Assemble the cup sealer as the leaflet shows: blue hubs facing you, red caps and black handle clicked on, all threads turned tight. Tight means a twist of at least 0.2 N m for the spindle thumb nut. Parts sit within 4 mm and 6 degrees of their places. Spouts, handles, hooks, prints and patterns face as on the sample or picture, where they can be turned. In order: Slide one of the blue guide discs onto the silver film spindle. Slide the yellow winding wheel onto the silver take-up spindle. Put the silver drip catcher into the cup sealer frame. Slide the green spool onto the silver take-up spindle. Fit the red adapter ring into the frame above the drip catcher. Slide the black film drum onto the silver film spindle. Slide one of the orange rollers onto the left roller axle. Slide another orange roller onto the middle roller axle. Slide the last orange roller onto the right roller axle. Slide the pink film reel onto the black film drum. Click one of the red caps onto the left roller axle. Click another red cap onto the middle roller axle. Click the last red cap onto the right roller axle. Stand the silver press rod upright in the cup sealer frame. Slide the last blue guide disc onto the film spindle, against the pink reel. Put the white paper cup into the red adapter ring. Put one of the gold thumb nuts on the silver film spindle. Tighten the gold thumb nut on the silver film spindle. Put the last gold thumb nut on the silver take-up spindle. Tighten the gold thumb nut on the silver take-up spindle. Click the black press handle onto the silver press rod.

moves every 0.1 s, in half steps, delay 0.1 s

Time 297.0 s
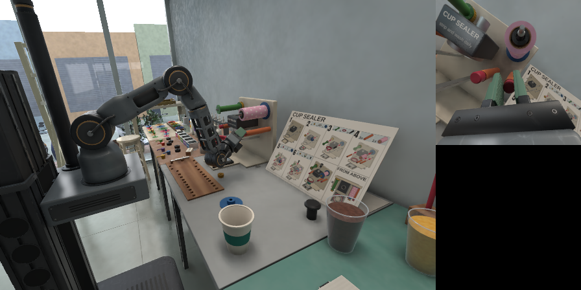C519 R524563481563465569530429436021e464501436

R498500498
hold
hold
R498500498500500500510
hold
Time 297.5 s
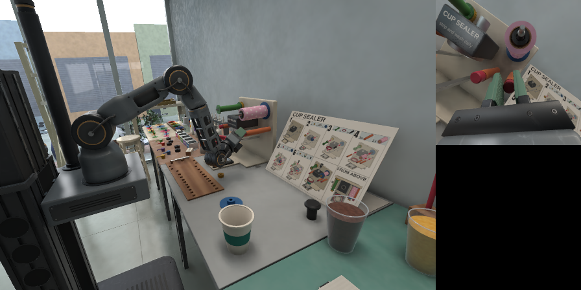C519 R524563481563465569530429437021e464501436

hold
hold
hold
hold
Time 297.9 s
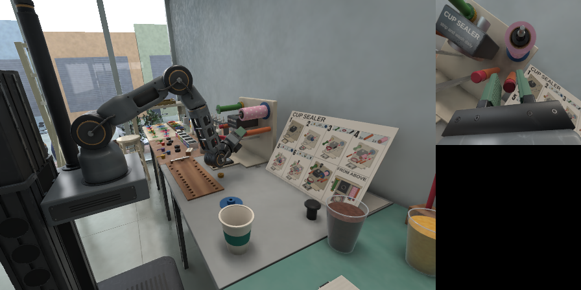C519 R523563481563465569530429437031e464501436

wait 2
R491502493
R478504487
R466506484498500500500
R454504490494498499497
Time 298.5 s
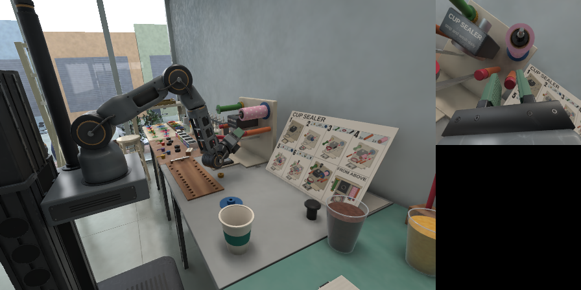C519 R519564479563466569530428437031e463500435

R444498517484494498500
R440490548471492498500
R440488564465490496500
R440490566465486496500
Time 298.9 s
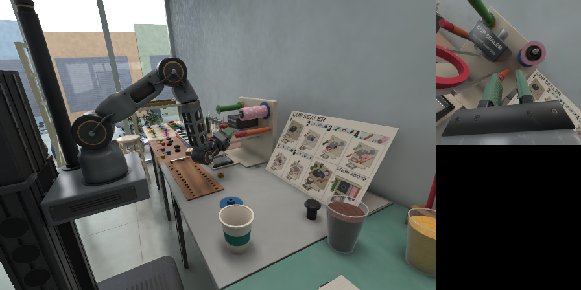C519 R506562487559478578531417453028e457491439

R439492562465486494500
R441494558465486494500
R440496554465486494500
R442500550465486492500
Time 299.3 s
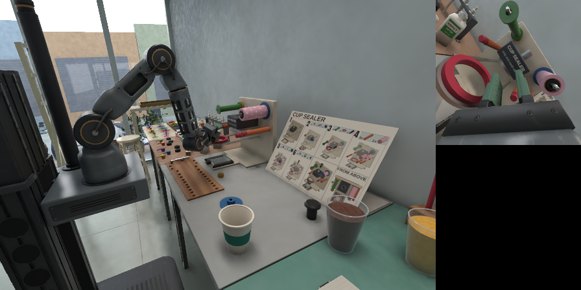C519 R493561500550498587531407480028e446481443

R445502545465486492500
R447506541465486492500
R448512537465484492500
R448514535465484494500
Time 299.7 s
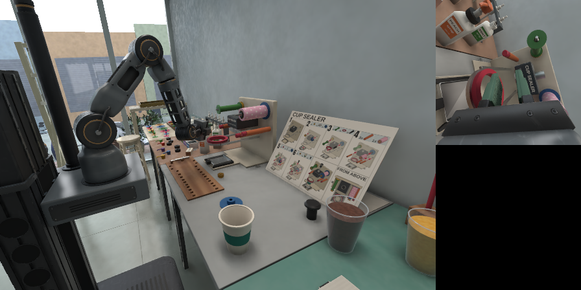C519 R481563510541519589525404509028e436474444

R449518529465484494500
R447522525465484494500
R448524521467484494500
R448526517467484494500
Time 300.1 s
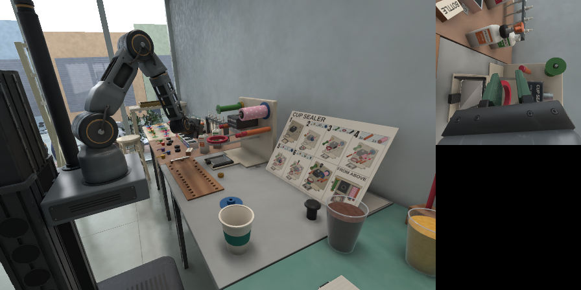C519 R469567516532540586518409537028e428470445

R449528513467482494500
R451528508467482494500
R454530506467482494500
R456530506467482494500
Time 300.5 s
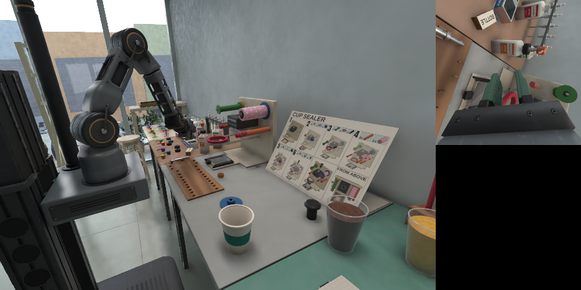C519 R458574518523560577507420560028e423468447

R458530503467482492500
R460530501467482492500
R464530501467482492500
R466530500467482492500
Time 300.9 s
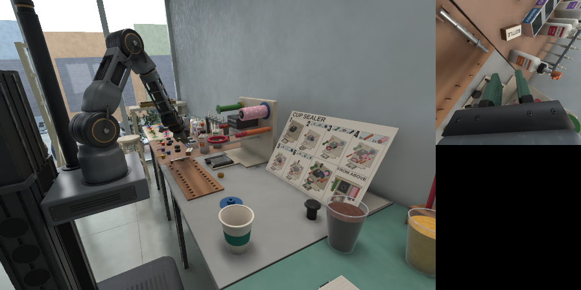C519 R449580518518576562493438578028e419469450

R468528500466482490500
R470528500466482490500
R469528498469482492500
R471526498469482492500
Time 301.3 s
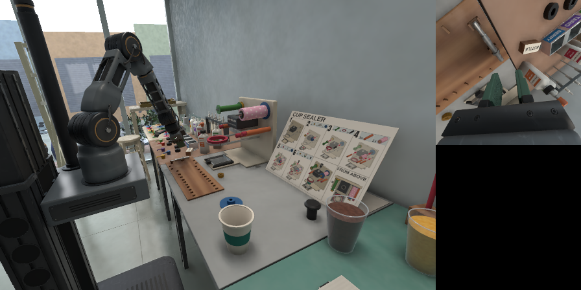C519 R443586518517588543477461589028e416470454

R471526498467484492500
R471526498467484492500
R473526497471482492500
R477524497473484491500
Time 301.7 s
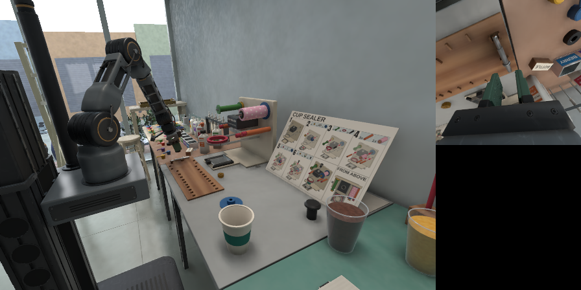C519 R436592518519595523464485592028e412474460

R483526496477488493500
R488526498481490496500
R492522499488494498500
R498518500
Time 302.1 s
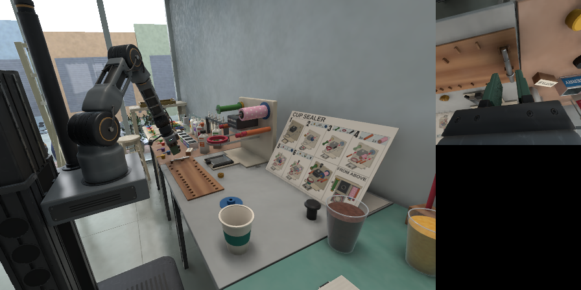C519 R433598517522597511456500590028e411478466

R500510500
R500504500500500500500
R500500500
hold
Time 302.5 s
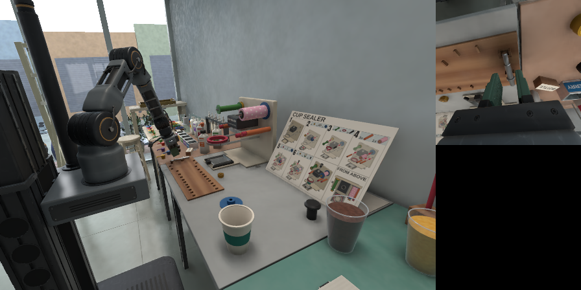C519 R433599517522597510456500590028e411479467

hold
R500510500
R500522502
R502532502
R504536499
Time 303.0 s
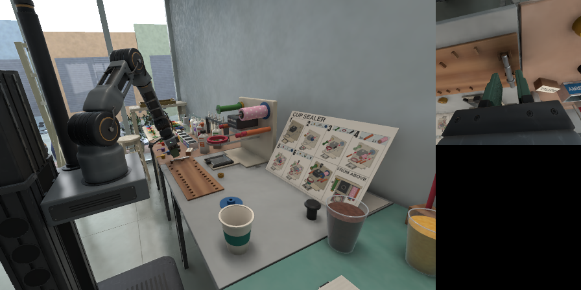C519 R434601517522597511456500590028e411481468

R502528502
R502518502
R502510500
hold
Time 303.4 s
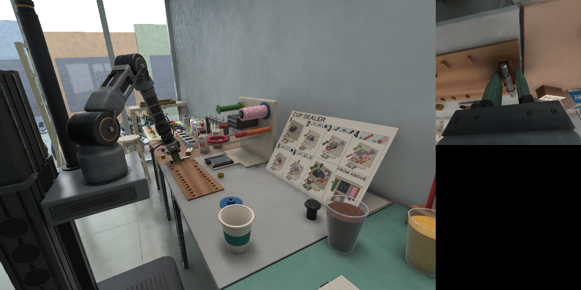C519 R434608518522597510456500590028e413485472

hold
R500498500500500500479
hold
hold
hold
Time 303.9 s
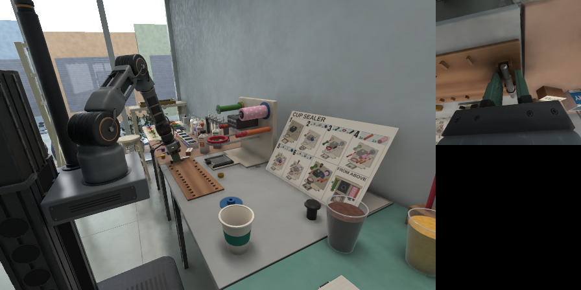C519 R434608518522597511456500590016e413485472

hold
hold
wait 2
R500490500
R500476500
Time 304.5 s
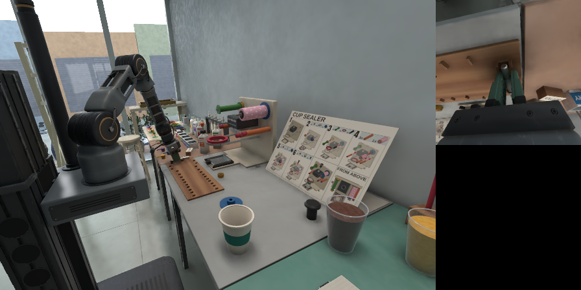C519 R434608518522597510456500590013e413485471

R504456501502502500500
R512442502502508502500
R527428505504520503500
R539418507507528505500
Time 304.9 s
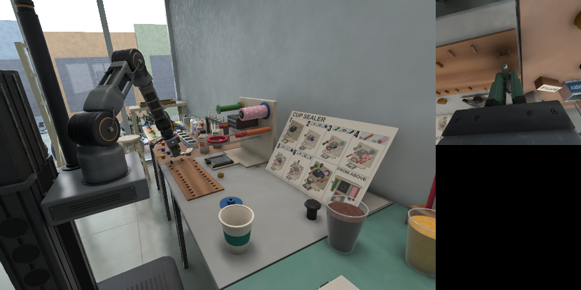C519 R435599518522597511459499591013e412480467

R543418507509532507500
R541424505509534509500
R539430503510534513500
R536432501512532515500
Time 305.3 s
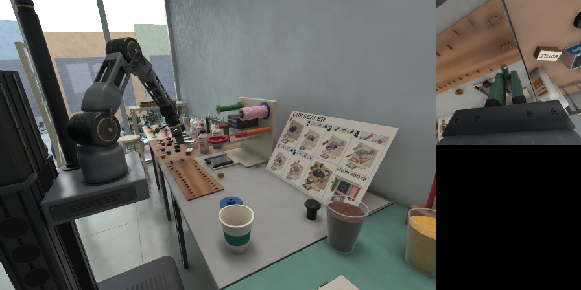C519 R445580519518598512485490598013e415471455

R534434502514532514500
R534438502514530514500
R533444502514528516500
R533446502516528518500
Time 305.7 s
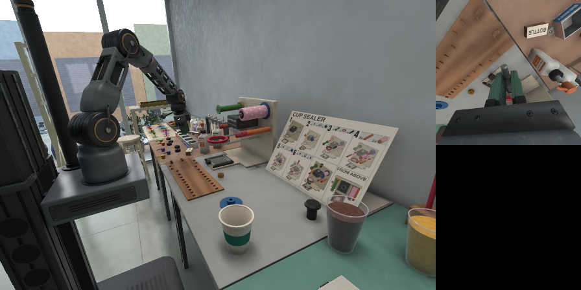C519 R453566519510598519510480597013e416467448

R533450502516528518500
R535452504518526518500
R535456506520526516500
R535458504520526516500
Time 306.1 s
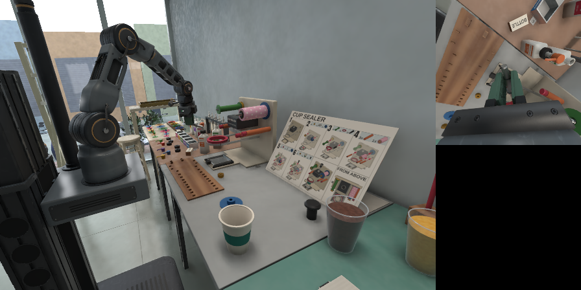C519 R460555520502595531533470589013e418465443

R537462503520526518500
R539462505520526518500
R539466505520526516500
R539468505520526516500
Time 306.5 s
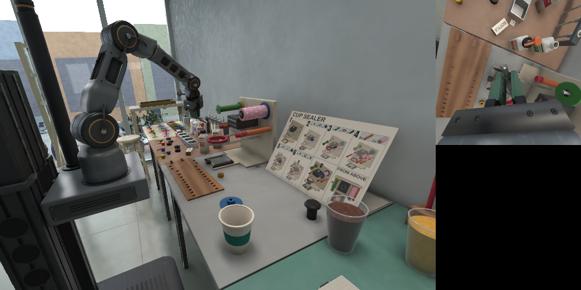C519 R469546521497589545555463575013e421464439

R541470505520524516500
R543470505522524515500
R543472507522526515500
R545474506522526515500
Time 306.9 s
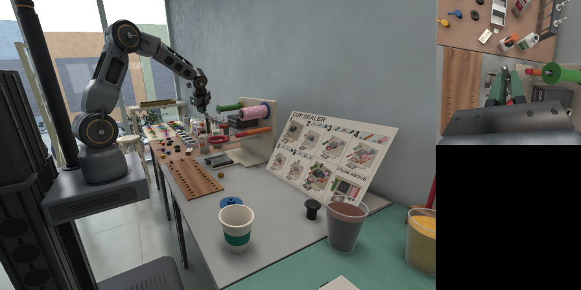C519 R478540522496580560572460557013e424465438

R547474506522526515500
R547474506522526515500
R547474506522526515500
R551472505522526515500
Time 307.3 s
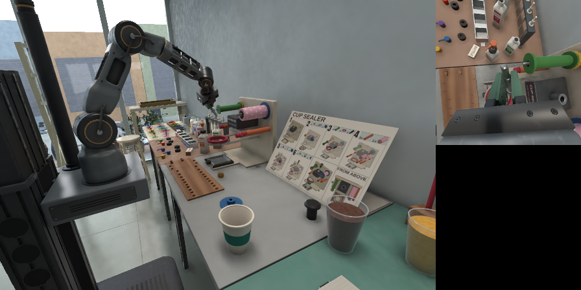C519 R488534524500569573586463535013e428466437

R553472505522524515500
R553472505522524515500
R553474503524526515500
R555472503524526515500
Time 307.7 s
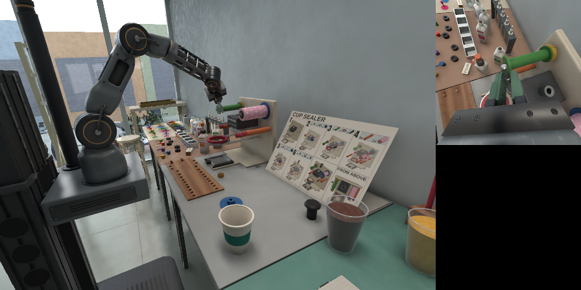C519 R499528525507556583595470512013e432468437

R557472501524524513500
R558474499524524513500
R558474497524524515500
R556476495524524515500
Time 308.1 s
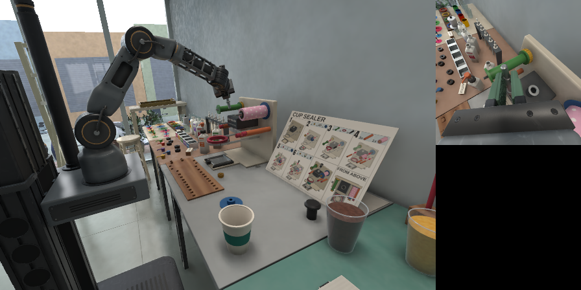C519 R512522525518541589597481489013e437471437

R554482495524522513500
R552488493522520511500
R541496493517516510500
R531502492513512506500
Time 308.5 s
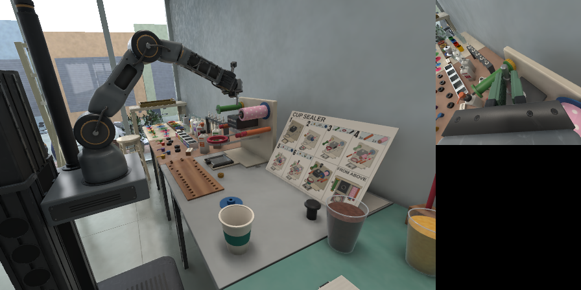C519 R524519524529528591596494472013e441474438

R520508495508508503500
R510512497504504503500
R504508499
R500502500500502500500
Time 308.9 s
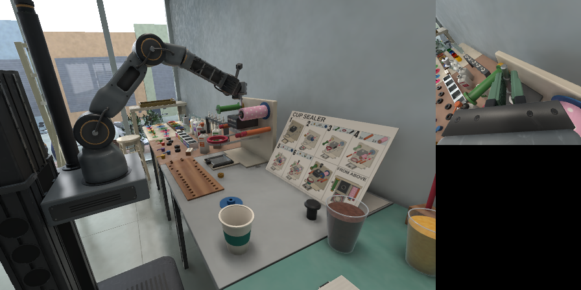C519 R527521523533524591594499467013e443476438

hold
hold
hold
R500506498
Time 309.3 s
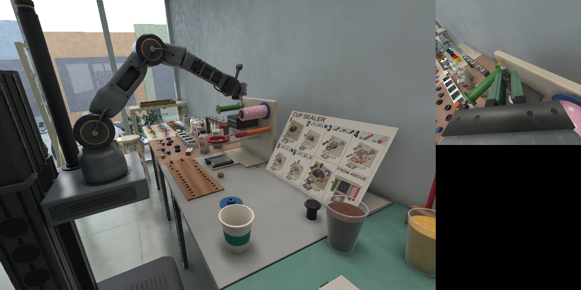C519 R527521523533524591594499466013e443476438

R500514498
R502518500
R502518500
R500520500
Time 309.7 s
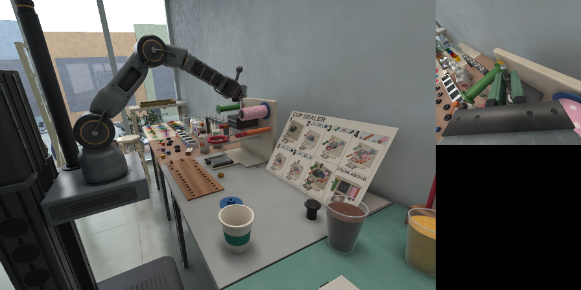C519 R528525523533524591594499466013e444477439

R500524498
R500528500
R500530500
R500524500
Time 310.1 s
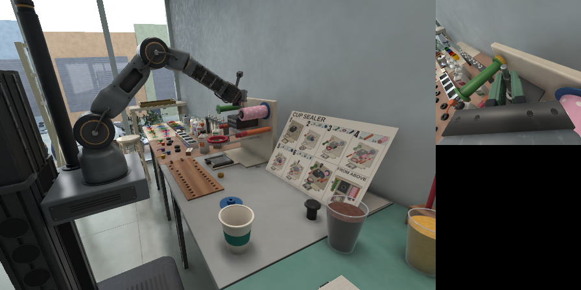C519 R528531523533524591594499466013e446479440

R500516500
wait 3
R500500500500500500510
hold
hold
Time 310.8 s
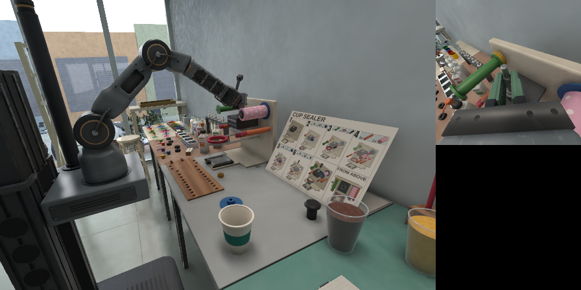C519 R528533523533524591594499466013e446480440

hold
hold
hold
hold
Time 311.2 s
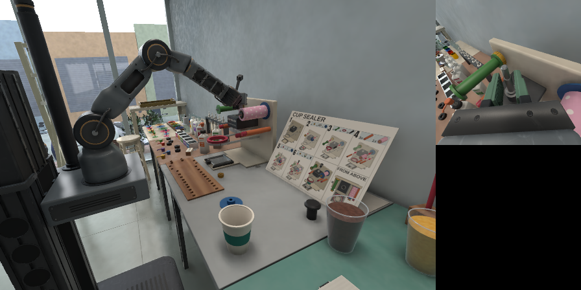C519 R528533523533524591594499466023e446480440

hold
R494498489
R491494477
R487488465
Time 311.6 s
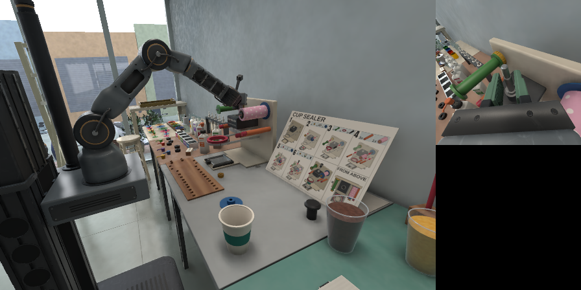C519 R527533521533524591594499466023e445478439

R486486455498500500521
R486478439492502503500
R488472423483504508500
R492476408475508511500
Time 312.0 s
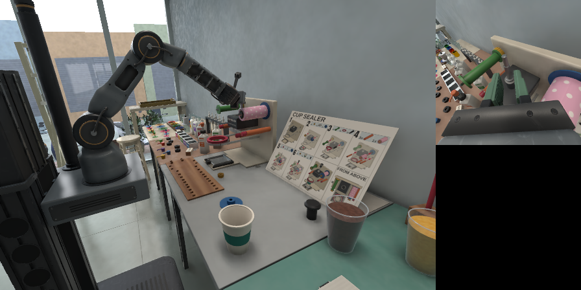C519 R524529510534529590594499465023e439471431

R497488400471510512500
R499512397470508516500
R499536399468506520500
R494556404469506522500
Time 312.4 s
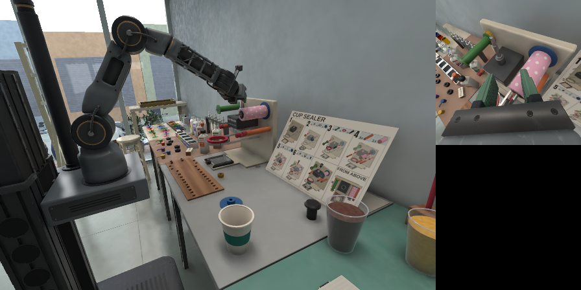C519 R523528488535551579591500459044e433465423

R490566410471506524500
R485572413471506524500
R483574417471506524500
R482576420473508524500
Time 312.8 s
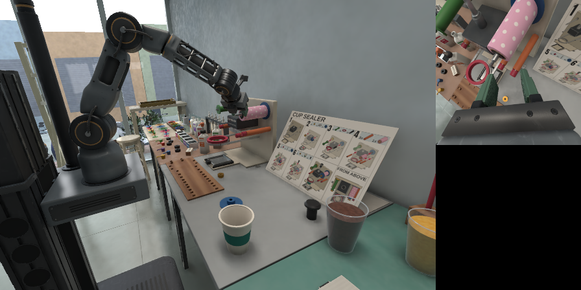C519 R521543468528572564589506454044e434465420

R482578420471510522500
R482576420471512522500
R480576420470512520500
R480576420472512520500
